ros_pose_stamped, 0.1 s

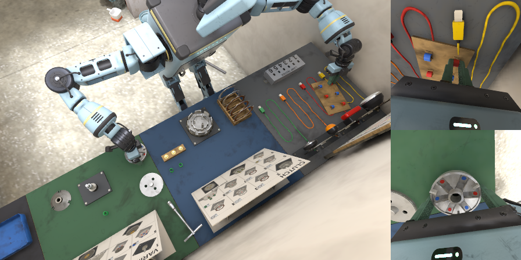R 273 -514 19, -1 -1 -100, -99 15 0, 103. L 546 552 30, 25 -8 -97, 32 95 0, 14. Base. Camera 686 -441 1053, -31 21 -93, 58 82 -1
right_pose: {position: {x: 0.2733, y: -0.5137, z: 0.0187}, orientation: {x: 0.652, y: -0.758, z: 0.000, w: 0.004}}
right_gripper: {position: 0.1034}
left_pose: {position: {x: 0.5461, y: 0.5522, z: 0.0295}, orientation: {x: 0.159, y: 0.979, z: -0.019, w: 0.128}}
left_gripper: {position: 0.0136}
base: {forward: 0.0000, left: 0.0000, turn_left: 0.000}

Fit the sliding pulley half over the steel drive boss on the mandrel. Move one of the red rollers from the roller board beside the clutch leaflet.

right_pose: {position: {x: 0.2732, y: -0.5137, z: 0.0242}, orientation: {x: 0.652, y: -0.758, z: 0.000, w: 0.004}}
right_gripper: {position: 0.0934}
left_pose: {position: {x: 0.5446, y: 0.5526, z: 0.0355}, orientation: {x: 0.159, y: 0.979, z: -0.019, w: 0.128}}
left_gripper: {position: 0.0000}
base: {forward: 0.0000, left: -0.0001, turn_left: 0.000}
